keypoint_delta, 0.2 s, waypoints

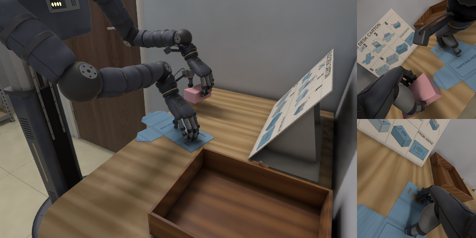R 22 464 706, 0 100 0, 68 0 -73, 78, tips 15 -1 124, 21 92 126, 4 93 125, -12 93 122, -27 94 107. L 79 400 906, 0 100 0, -68 0 73, 50, tips 16 -11 124, 21 -76 126, 4 -76 125, -13 -74 122, -28 -73 110. Base. Camera 478, 0 51 86, 100 0 0

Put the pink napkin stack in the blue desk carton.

R497490500503501496497500503t499503501i500500500m500499500r500500500l500500500 L501500500509500489489500511t499490499i500504499m500502499r500503500l500500500 B500500500
